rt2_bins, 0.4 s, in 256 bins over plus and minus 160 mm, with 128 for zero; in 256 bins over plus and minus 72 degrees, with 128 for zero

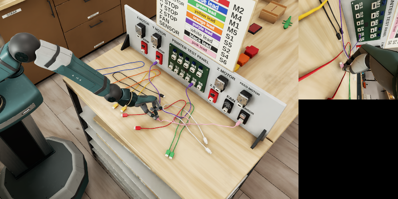R 542 520 24, 60 5 -80, 14 97 17, 0, tips 14 39 125, 17 50 125, 6 43 74. Base. Camera 1023 33 1009, -45 42 -78, 69 73 -1

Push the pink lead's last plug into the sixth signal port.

0 128 134 128 128 128 129 255 129 134 126 129 121 125 128 128 126 128 128 128
